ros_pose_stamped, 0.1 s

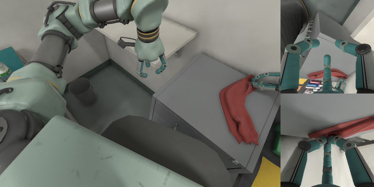R 671 -331 878, 42 63 -66, -31 78 55, 2, tips 0 -9 148, 8 5 148, -7 5 149. L 418 132 1001, 14 -5 -99, 76 64 7, 40, tips 0 28 147, 24 -14 147, -24 -14 146. Base. Camera 92 28 1342, 51 23 -83, 41 -91 0
right_pose: {position: {x: 0.6707, y: -0.3312, z: 0.8780}, orientation: {x: -0.078, y: 0.907, z: 0.325, w: 0.257}}
right_gripper: {position: 0.0020}
right_thumb: {thumb_x: 0.0000, thumb_y: -0.0086, thumb_z: 0.1475}
right_index: {index_x: 0.0085, index_y: 0.0047, index_z: 0.1478}
right_middle: {middle_x: -0.0073, middle_y: 0.0048, middle_z: 0.1487}
left_pose: {position: {x: 0.4184, y: 0.1321, z: 1.0008}, orientation: {x: 0.424, y: 0.903, z: 0.006, w: 0.076}}
left_gripper: {position: 0.0400}
left_thumb: {thumb_x: 0.0000, thumb_y: 0.0282, thumb_z: 0.1465}
left_index: {index_x: 0.0245, index_y: -0.0138, index_z: 0.1466}
left_middle: {middle_x: -0.0240, middle_y: -0.0138, middle_z: 0.1465}
base: {forward: 0.0000, left: 0.0000, turn_left: 0.000}

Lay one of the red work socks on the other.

right_pose: {position: {x: 0.6633, y: -0.3442, z: 0.8739}, orientation: {x: -0.077, y: 0.905, z: 0.329, w: 0.259}}
right_gripper: {position: 0.0471}
right_thumb: {thumb_x: 0.0000, thumb_y: 0.0237, thumb_z: 0.1240}
right_index: {index_x: -0.0290, index_y: -0.0171, index_z: 0.1112}
right_middle: {middle_x: 0.0327, middle_y: -0.0187, middle_z: 0.1089}
left_pose: {position: {x: 0.4185, y: 0.1322, z: 1.0008}, orientation: {x: 0.424, y: 0.903, z: 0.006, w: 0.076}}
left_gripper: {position: 0.0399}
left_thumb: {thumb_x: 0.0000, thumb_y: 0.0285, thumb_z: 0.1465}
left_index: {index_x: 0.0242, index_y: -0.0135, index_z: 0.1465}
left_middle: {middle_x: -0.0241, middle_y: -0.0136, middle_z: 0.1464}
